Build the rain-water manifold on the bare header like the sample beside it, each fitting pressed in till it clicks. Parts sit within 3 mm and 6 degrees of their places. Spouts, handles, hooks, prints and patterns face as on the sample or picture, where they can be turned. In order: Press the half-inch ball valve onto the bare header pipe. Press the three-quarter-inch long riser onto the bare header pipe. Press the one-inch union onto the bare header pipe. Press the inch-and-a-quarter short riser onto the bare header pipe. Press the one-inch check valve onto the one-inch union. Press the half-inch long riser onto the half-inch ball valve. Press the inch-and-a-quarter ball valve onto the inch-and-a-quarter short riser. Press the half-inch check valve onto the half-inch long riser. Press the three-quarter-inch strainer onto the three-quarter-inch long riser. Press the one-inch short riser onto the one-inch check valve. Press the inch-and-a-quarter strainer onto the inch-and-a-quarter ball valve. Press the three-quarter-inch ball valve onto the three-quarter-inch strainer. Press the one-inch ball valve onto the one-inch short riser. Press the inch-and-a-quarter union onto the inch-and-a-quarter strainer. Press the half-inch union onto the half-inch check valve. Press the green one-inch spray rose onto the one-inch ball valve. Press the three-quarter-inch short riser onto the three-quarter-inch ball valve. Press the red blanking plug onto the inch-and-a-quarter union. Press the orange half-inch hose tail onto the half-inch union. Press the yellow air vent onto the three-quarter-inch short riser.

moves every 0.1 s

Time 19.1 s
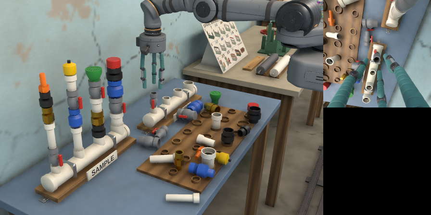C526 R492638596499600500408499460056e539557561

hold
hold
hold
hold
R500506500
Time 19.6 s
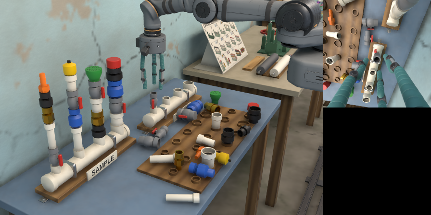C526 R492639596500600500409500460056e539558561

R500512500501500501500
R500521500501499501500
R500528500
R500530500
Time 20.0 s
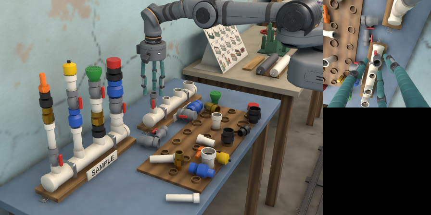C526 R492647596499600501409500459056e539563561

R500526501
R500516500
R500508500500500500460
R499503500501500500460
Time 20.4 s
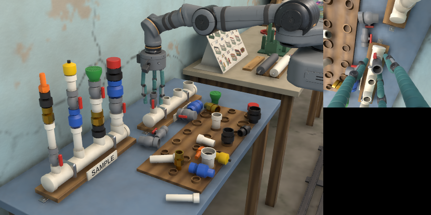C526 R492655596500600501409500459055e539568562

R499502500500500501460
R500501500500500501460
R501500500500500500460
hold
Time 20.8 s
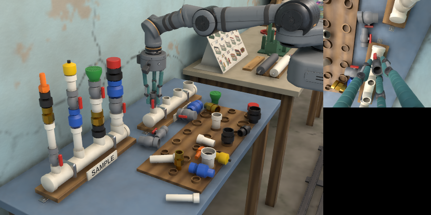C526 R492656596499600501409499459031e539569561

hold
hold
R500499500
R500494500e502500498
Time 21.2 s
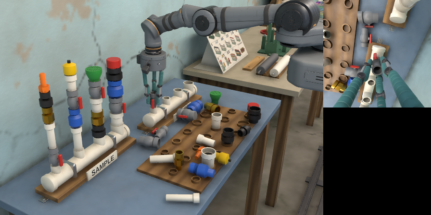C526 R492655596499600501409500459030e539568561

R500489500
R500487500
R500487500500496500500
R500492500500479500500
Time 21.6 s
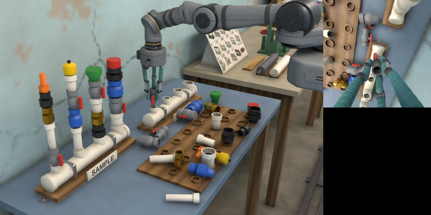C526 R492650596499600501410499457030e539566561

R500498500500461499500
R500500500500452499500
R500500500500452500500e498493502
R500499500499451500500
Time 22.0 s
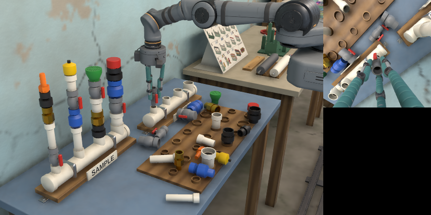C526 R492650596499600501454501411030e539562561

R501500500500454500500
R500500501500471500500
hold
R500500499
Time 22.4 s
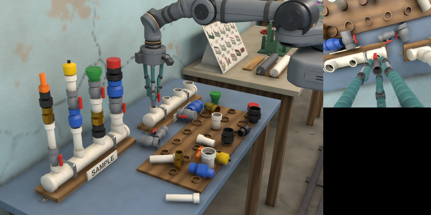C526 R492650597499600501497501400030e538559562

R500500499500500500500
hold
R500501500500500501500
R500502500499500502500
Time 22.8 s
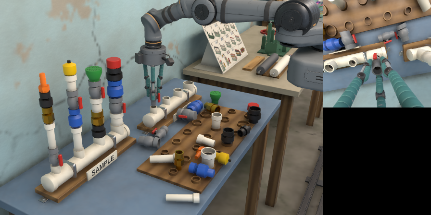C526 R492650596498600500497500400030e538560562

R501504499e504505499
R501505500500501501500e502508499
R500508500500501501500
R500511500
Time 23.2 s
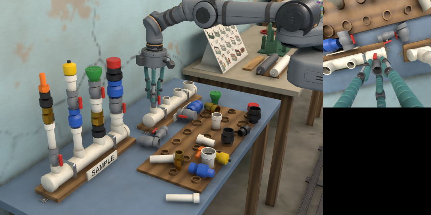C526 R492653596497600500496500400030e539562562

R500514500
R500517500
R500517500
R500518500
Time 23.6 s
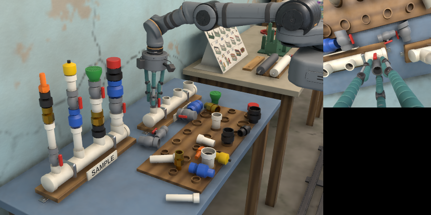C526 R492656596496600500496500400030e539565563

R500513499
R500510499
R500504499
R500499499
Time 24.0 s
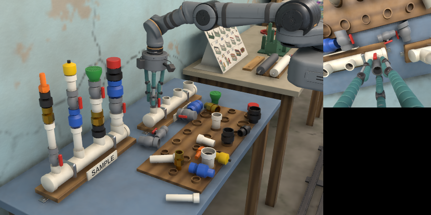C526 R492656596496600500496500400030e539564562

R500498499
hold
hold
R500498499500499500513
